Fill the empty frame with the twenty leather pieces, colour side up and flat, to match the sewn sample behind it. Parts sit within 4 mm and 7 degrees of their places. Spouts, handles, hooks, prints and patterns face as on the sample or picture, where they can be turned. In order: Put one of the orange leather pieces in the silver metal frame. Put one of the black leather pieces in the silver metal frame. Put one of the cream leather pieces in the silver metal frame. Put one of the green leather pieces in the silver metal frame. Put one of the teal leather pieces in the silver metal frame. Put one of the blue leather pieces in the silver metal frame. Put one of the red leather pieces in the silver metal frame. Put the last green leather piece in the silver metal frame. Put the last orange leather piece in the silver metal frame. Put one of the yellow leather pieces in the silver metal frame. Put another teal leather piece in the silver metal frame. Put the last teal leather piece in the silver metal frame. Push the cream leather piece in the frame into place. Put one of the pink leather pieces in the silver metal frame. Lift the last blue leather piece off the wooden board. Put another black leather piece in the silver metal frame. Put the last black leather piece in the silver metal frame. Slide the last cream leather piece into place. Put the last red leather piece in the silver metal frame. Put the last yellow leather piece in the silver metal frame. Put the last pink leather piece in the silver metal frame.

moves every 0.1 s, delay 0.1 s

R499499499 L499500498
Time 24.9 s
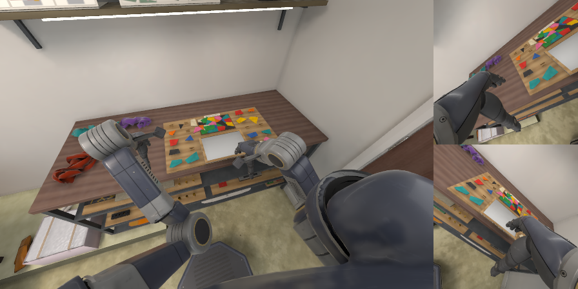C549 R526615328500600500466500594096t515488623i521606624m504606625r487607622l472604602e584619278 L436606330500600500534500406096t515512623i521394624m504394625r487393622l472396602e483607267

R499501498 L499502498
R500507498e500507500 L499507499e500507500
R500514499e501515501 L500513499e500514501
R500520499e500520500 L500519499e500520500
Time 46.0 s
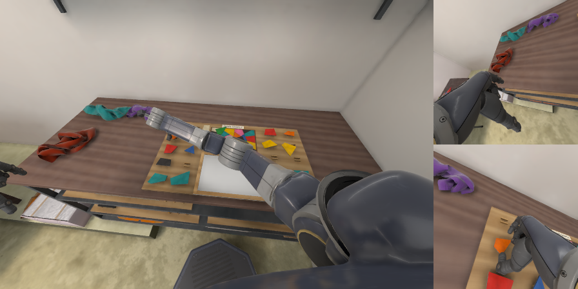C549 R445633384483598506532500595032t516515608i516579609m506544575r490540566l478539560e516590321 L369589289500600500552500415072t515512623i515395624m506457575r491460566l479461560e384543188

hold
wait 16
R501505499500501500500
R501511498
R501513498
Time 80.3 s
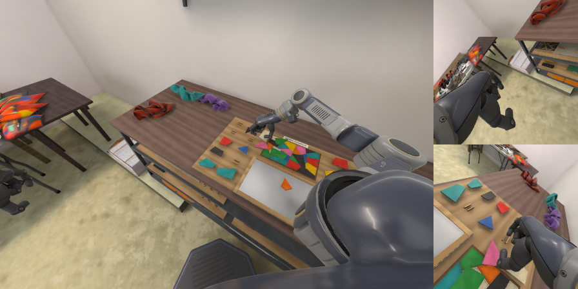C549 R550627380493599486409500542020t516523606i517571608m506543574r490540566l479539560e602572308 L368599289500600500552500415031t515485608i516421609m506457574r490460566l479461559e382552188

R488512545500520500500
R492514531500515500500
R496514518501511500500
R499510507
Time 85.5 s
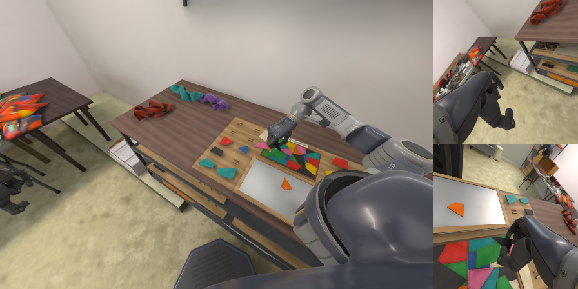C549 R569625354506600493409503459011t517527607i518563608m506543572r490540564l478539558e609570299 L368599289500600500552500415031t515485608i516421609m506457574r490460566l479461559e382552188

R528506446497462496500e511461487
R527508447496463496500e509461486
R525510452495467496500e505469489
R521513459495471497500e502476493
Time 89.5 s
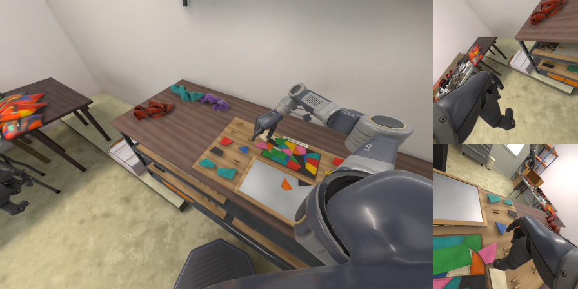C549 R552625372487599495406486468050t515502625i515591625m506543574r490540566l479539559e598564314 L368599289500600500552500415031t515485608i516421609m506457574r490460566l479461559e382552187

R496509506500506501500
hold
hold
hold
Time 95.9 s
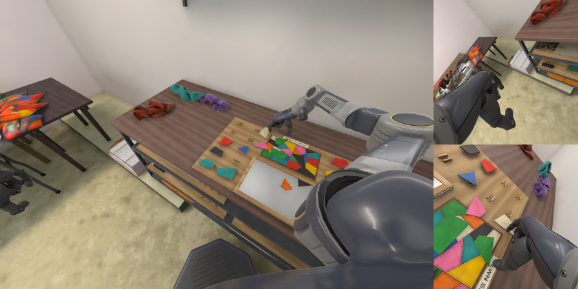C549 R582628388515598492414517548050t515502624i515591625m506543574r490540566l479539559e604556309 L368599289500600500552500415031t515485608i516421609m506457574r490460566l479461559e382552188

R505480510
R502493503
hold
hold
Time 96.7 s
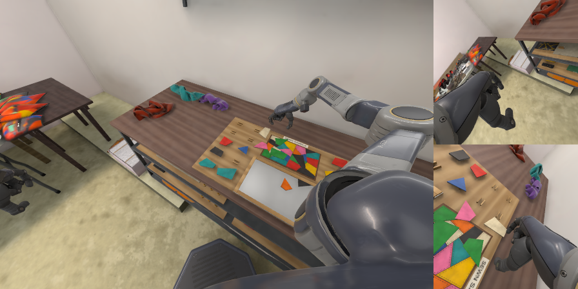C549 R580624392512599494416514553039t516508620i516580614m506543574r490540566l479539559e603554310 L368599289500600500552500415031t515485608i516421609m506457574r490460566l479461559e382552188

R473517506507510505500t499503492i500499497
R477518504506509505500t499500499i500499499e503510497
R485517502505507504500t500505501i501493497m500500498r500500499l500500499e502509498
R492513501503505503500t500503499i500498500m499500500r499500500l500499500e501507498
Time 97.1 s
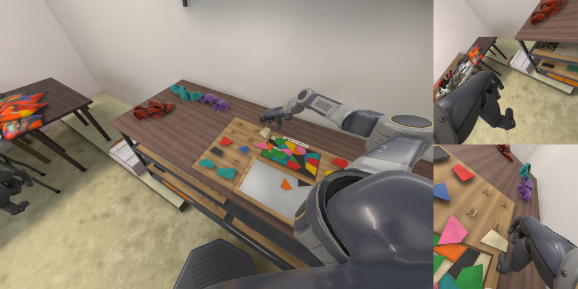C549 R569631395505600501423503564031t515515609i516577608m506543574r490540566l479539559e605558308 L368599289500600500552500415031t515485608i516421609m506457574r490460566l479461559e382552188

R497507500502503502500t501508496i501494498m500500498r500500498l500500498
Rt501498498i500503500m500500501r500500501l500500501
Rt500497499
hold
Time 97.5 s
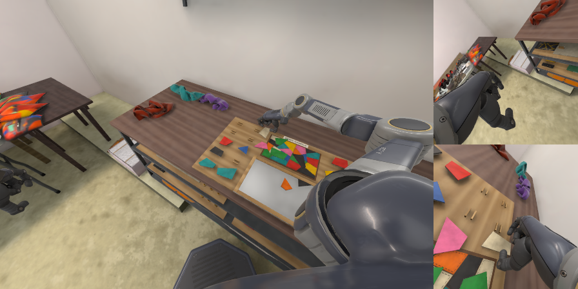C549 R567634395503600503426500567025t516519607i517575607m506543573r490540565l479539559e605560307 L368599289500600500552500415031t515485608i516421609m506457574r490460566l479461559e382552188

R500500499
R500505499
R500510499
R500512499500499499500
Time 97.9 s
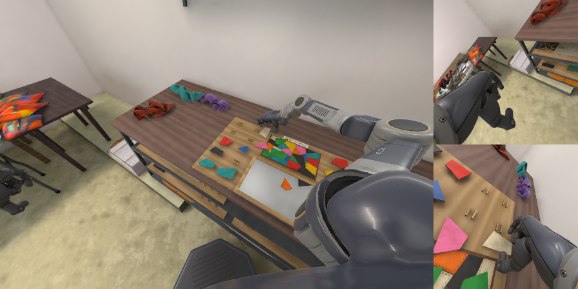C549 R567636395503600503426500567029t516517607i516577607m506543574r490540566l479539560e605560307 L368599289500600500552500415031t515485608i516421609m506457574r490460566l479461559e382552188

R501512499
R500508499
R500504499
hold
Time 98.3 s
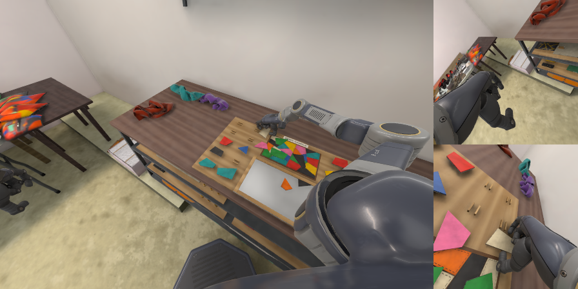C549 R567640395503600503425500566029t516517607i516577607m506543574r490540566l479539560e604564308 L368599289500600500552500415031t515485608i516421609m506457574r490460566l479461559e382552188

hold
Rt501504500i500496501
Rt501505500
Ri501495500
Rt500503500i500495500
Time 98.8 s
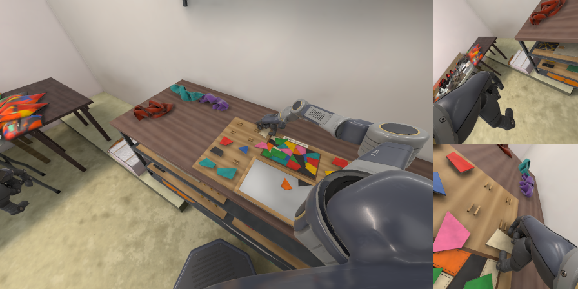C549 R567640396503600504425500566024t517520607i516575608m506543574r490540566l479539560e604564308 L368599289500600500552500415031t515485608i516421609m506457574r490460566l479461559e382552188

Ri500495500
R501501498
Rt500501499
Rt500498500i500499500r500500499l500500499
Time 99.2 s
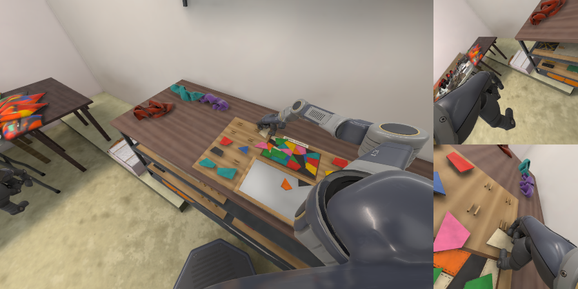C549 R567640396503600504425500566020t516522607i517572608m506543574r490540566l479539560e604564308 L368599289500600500552500415031t515485608i516421609m506457574r490460566l479461559e382552188

Rm500500499r500500498
Rt500499500i500497500m500500498l500500498
R501500498
Ri500498500r500500499
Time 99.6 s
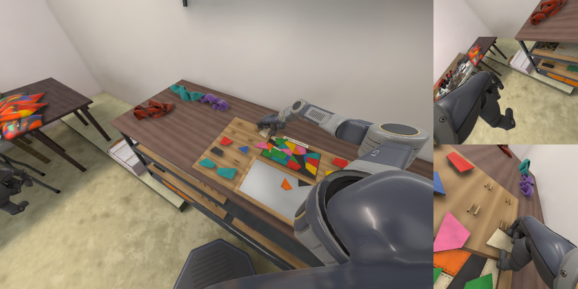C549 R567640396503600504425500566022t516521607i517571607m506543573r490540565l478539559e604564308 L368599289500600500552500415031t515485608i516421609m506457574r490460566l479461559e382552188

Rt500501500i500498500
R501497499
R501494499
R500491500
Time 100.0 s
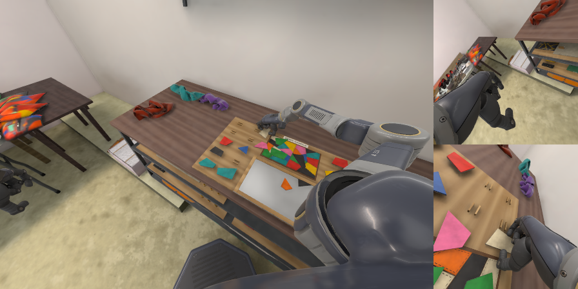C549 R567640395503600503425500566021t516521607i517570608m506543572r490540564l478539558e605563307 L368599289500600500552500415031t515485608i516421609m506457574r490460566l479461559e382552188

R500490500t500501499m500500499
R500489499
R500488499e500491501
R500489499e500492501
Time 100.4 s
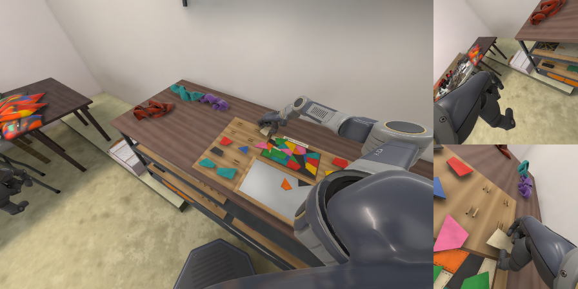C549 R567636395503600503425500566020t517521607i517570608m506543571r490540564l478539558e605562307 L368599289500600500552500415031t515485608i516421609m506457574r490460566l479461559e382552188

R499491499e500493500
hold
hold
hold
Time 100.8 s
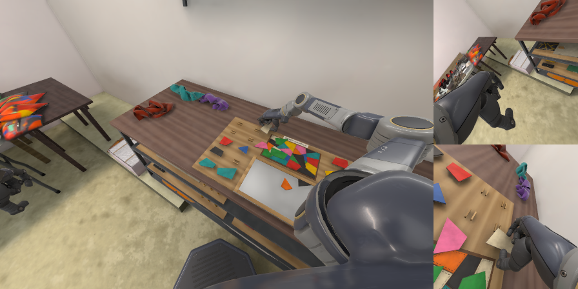C549 R567632395504600504425500566020t517521606i517570608m506543571r490540564l478539558e605558307 L368599289500600500552500415031t515485608i516421609m506457574r490460566l479461559e382552188

R499492495500494500500
R497484488500486501500
R493482475500477501500
R489486462499470500500e507499490
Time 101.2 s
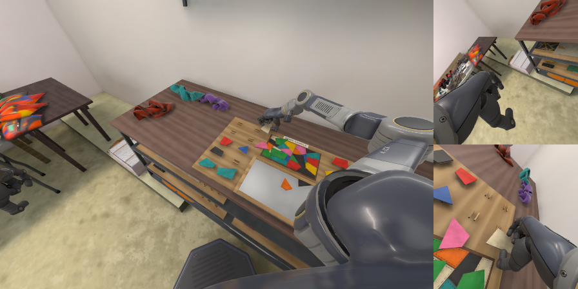C549 R566628392502600504416500555020t517521606i517570608m506543571r490540564l478539558e607559305 L368599289500600500552500415031t515485608i516421609m506457574r490460566l479461559e382552187

R486491454499465500500e506499491
R485495449499462500500e505500492
R484499448499460501500e503502495
R484503447500460501500e503503495
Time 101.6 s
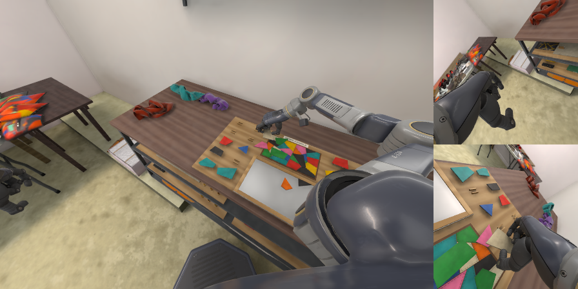C549 R560625372501600504400500504020t517521606i517570608m506543571r490540564l478539558e610559301 L368599289500600500553500415031t515485608i516421609m506457574r490460566l479461559e382552188

R484507447500461501500e501503499
R485510448500462500500e500502500
R486513454500465500500
R489515462500469500500
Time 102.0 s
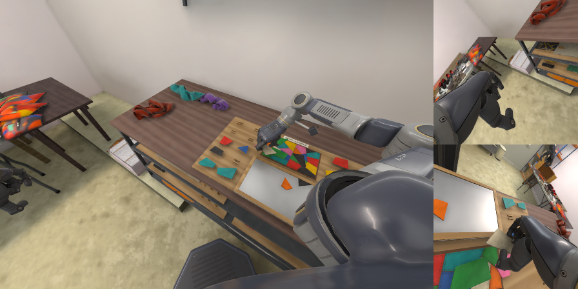C549 R554627352498600504411500454020t517521606i517570608m506543571r490540564l478539558e610558300 L368598289500600500552500415031t515485608i516421609m506457574r490460566l479461559e382552188

R493515474500477500500
R496514485500484500500e495505507
R498509493500492500500e496501506
hold
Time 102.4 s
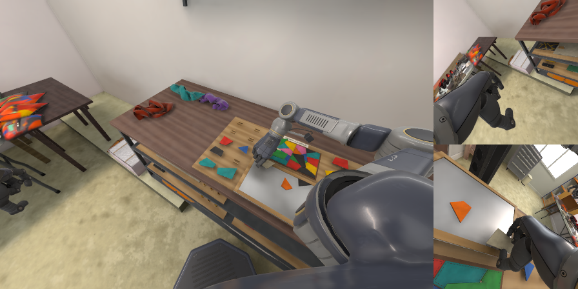C549 R550635340496600504435500424020t517521606i517570608m506543571r490540564l478539558e609562302 L368599289500600500552500415031t515485608i516421609m506457574r490460566l479461559e382552188

hold
R500498499500500500500
R500499499
R501502499500500501500
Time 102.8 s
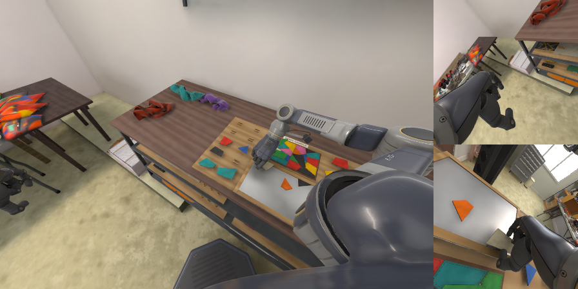C549 R550635340496600504435500424020t517521606i517570608m506543571r490540564l478539558e609562302 L368599289500600500552500415031t515485608i516421609m506457574r490460566l479461559e382552188

R501504499501500502500
R501504499
R500503499
hold
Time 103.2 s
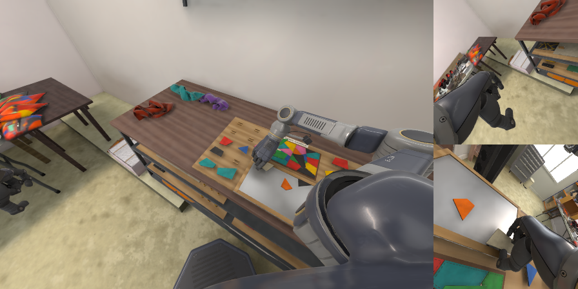C549 R550636340494600504435500424020t517521606i517570608m506543571r490540564l478539558e609564301 L368599289500600500552500415031t515485608i516421609m506457574r490460566l479461559e382552188

hold
R500500500i500499500
Rt500499500i500501500
Rt500497500i500502500
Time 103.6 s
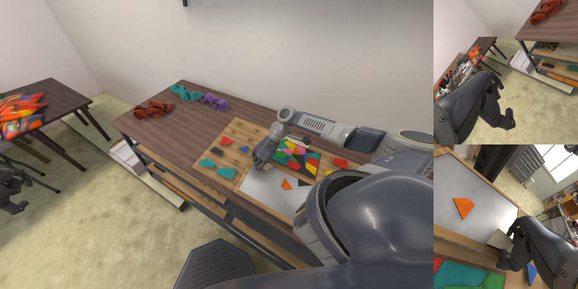C549 R550637340494600504435500424020t517521606i517570608m506543571r490540564l478539558e609564301 L368599289500600500552500415031t515485608i516421609m506457574r490460566l479461559e382552188

Rt499496500i499504500
Rt499496501i499507500m500500501r500500501l500500501
Rm500500502
Rt500499500i500503499m500500502r500500502
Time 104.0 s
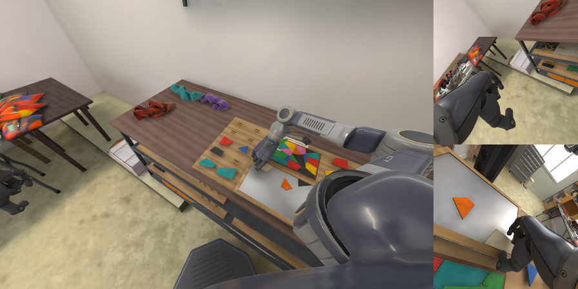C549 R550637340494600504435500424026t516518607i516575608m506543571r490540564l478539558e609564301 L368599289500600500552500415031t515485608i516421609m506457574r490460566l479461559e382552188

R501499499m500500502l501500501
R501496499
R501491500500502500500t499498502i499502502
R505482504498510501500
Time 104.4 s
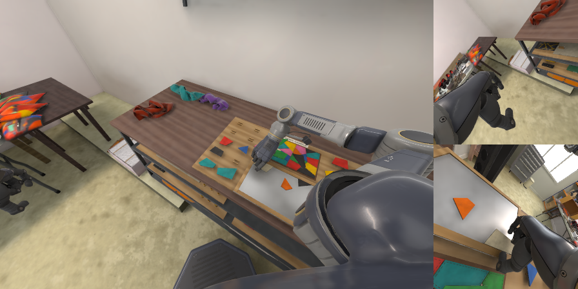C549 R550636340494600504435500424029t516517607i516578607m506543574r490540566l479539559e609563301 L368599289500600500552500415031t515485608i516421609m506457574r490460566l479461559e382552188

R510476511496519501500t500498501e505490493
R519477521494526501500e505491492
R527482530493531501500e503496495
R533490537492535500500e501499498
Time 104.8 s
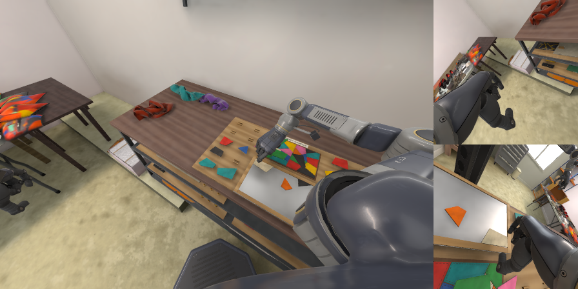C549 R555628345494600500418495443032t515514608i515580609m506543574r490540566l479539559e611560298 L368599289500600500552500415031t515485608i516421609m506457574r490460566l479461559e382552188

R536496542492537499500e498500504
R536501543492537498500e496503506
R535505541493537497500e495502509
R531510536493534497500
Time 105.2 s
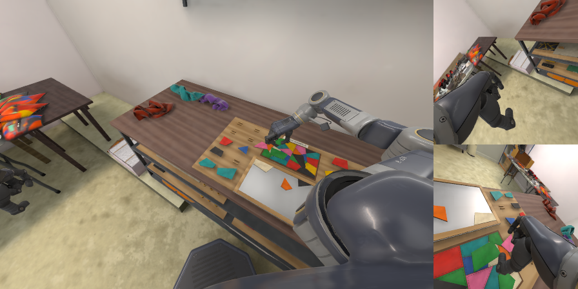C549 R570625363493599491400492496032t516514608i515580609m506543574r490540566l479539559e611560299 L368599289500600500552500415031t515485608i516421609m506457574r490460566l479461559e382552188

R527514530494529497500
R517516520496521497500
R509515511497515497500
R504510504
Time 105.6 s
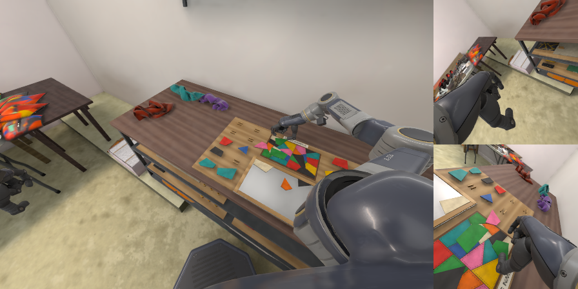C549 R581631376491598485408498539032t516514608i515580609m506543574r490540566l479539559e608563303 L368599289500600500552500415031t515485608i516421609m506457574r490460566l479461559e382552188

R501503500500502499500
hold
hold
hold
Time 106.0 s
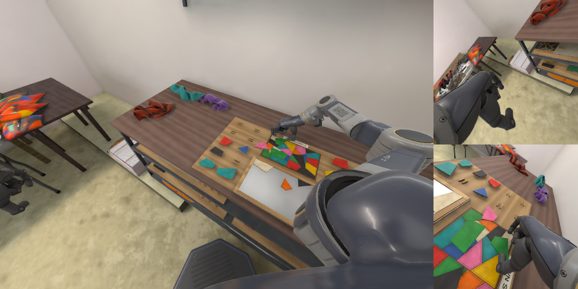C549 R582633377492598484411500545032t516514608i515580609m506543574r490540566l479539559e608564303 L368599289500600500552500415031t515485608i516421609m506457574r490460566l479461559e382552188

hold
R499504499
R499510498501500500500e499502503
R499513498e499504501
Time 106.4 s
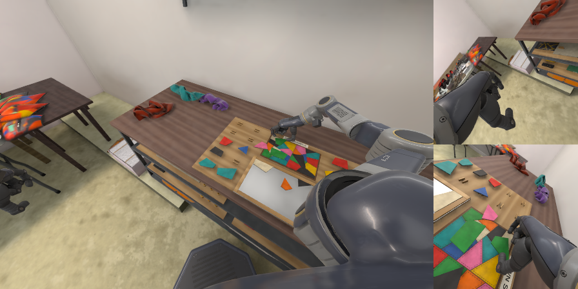C549 R582635377492598484411500545032t516514608i515580609m506543574r490540566l479539559e608565303 L368599289500600500552500415031t515485608i516421609m506457574r490460566l479461559e382552188

R500512499
R500508499
R500504499
hold
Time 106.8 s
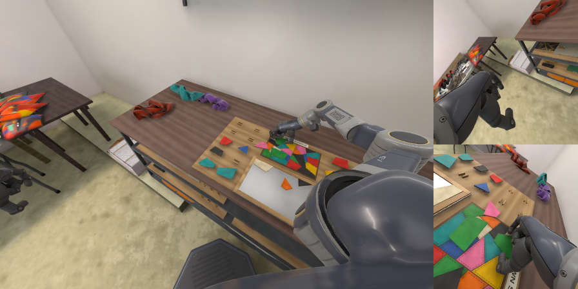C549 R581639377492598485411500545032t516514608i515580609m506543574r490540566l479539559e607566303 L368599289500600500552500415031t515485608i516421609m506457574r490460566l479461559e382552188

hold
Rt501504499i501496498
Rt501505498i501495498
hold
Rt500505500i500496500
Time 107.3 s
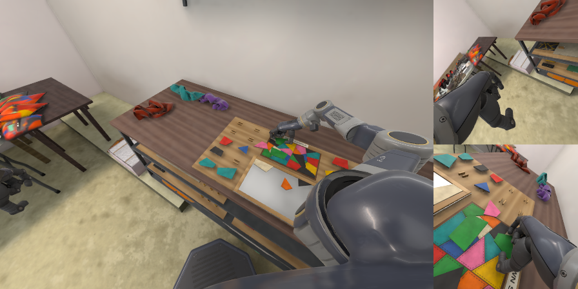C549 R582639377492599485411500545028t516517607i516576608m506543574r490540566l479539559e607567303 L368599289500600500552500415031t515485608i516421609m506457574r490460566l479461559e382552188

Rt499500500i500499500m500500499r500500499l500500499
hold
Rm500500498r500501498
Rt500501500i500499500l500500499
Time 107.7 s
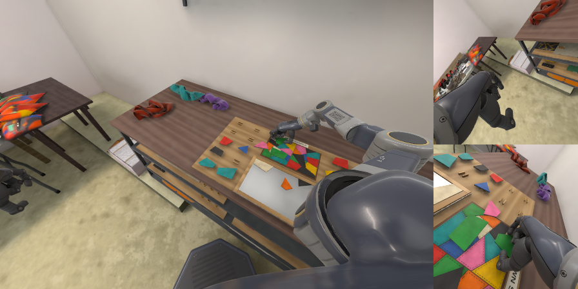C549 R582639377492599485411500545025t516519606i516574608m506543573r490540565l479539559e607567303 L368599289500600500552500415031t515485608i516421609m506457574r490460566l479461559e382552188

R500500499
hold
R500499499
R500497499
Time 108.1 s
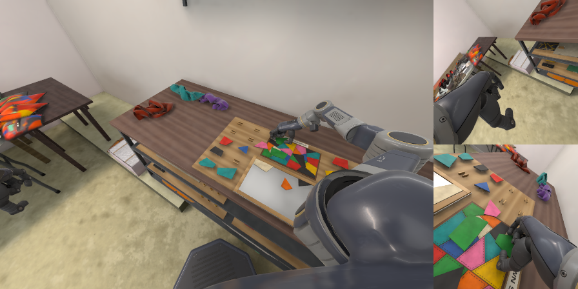C549 R582639377492599485411500545024t516520606i516574608m506543572r490541564l479539558e607567303 L368599289500600500552500415031t515485608i516421609m506457574r490460566l479461559e382552188

R500494499
R500491499
R500490499
R500489499
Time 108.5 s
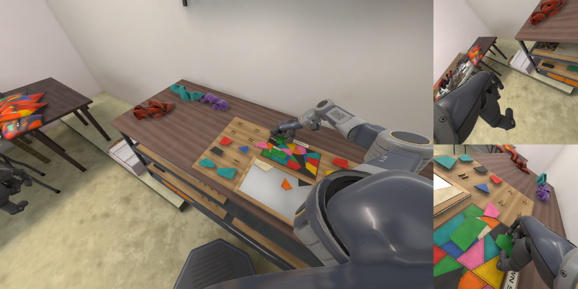C549 R582637377492599485411500545024t516520606i516574608m506543572r490541564l479539558e608565303 L368599289500600500552500415031t515485608i516421609m506457574r490460566l479461559e382552188

R500489499
R500490499
R500491499
R500494499t501501500m500500502r500499502l500500502
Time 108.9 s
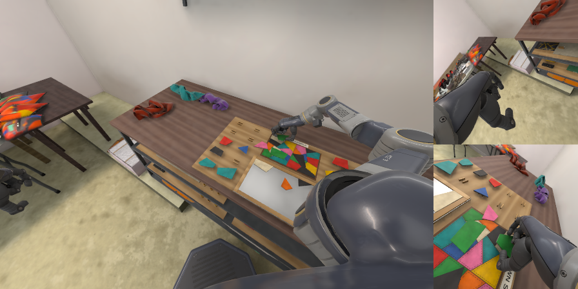C549 R582633377492599485411500545024t516520606i516573608m506543572r490541564l479539558e608564302 L368599289500600500552500415031t515485608i516421609m506457574r490460566l479461559e382552188

Rt501500500i500499500m500500501r500499501l500500501
Rl501500500
Rt500503500i500497500m500500501r500500501l501500501
Rt500501500i500499500l500500501
R500498501t500499500i500502500
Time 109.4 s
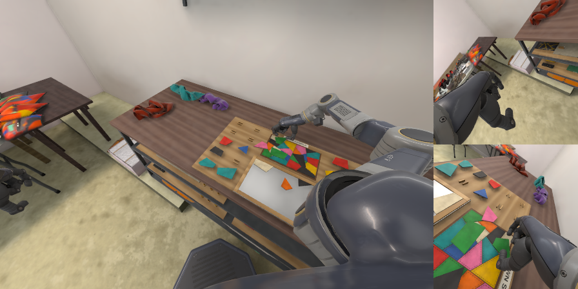C549 R582631377492599485411500545021t517522606i517571608m506543574r490540566l479539560e608563302 L368599289500600500552500415031t515485608i516421609m506457574r490460566l479461559e382552188

R500497502t499495501i499506501
R501501503t499493502i499507501
R501505502
R500505501
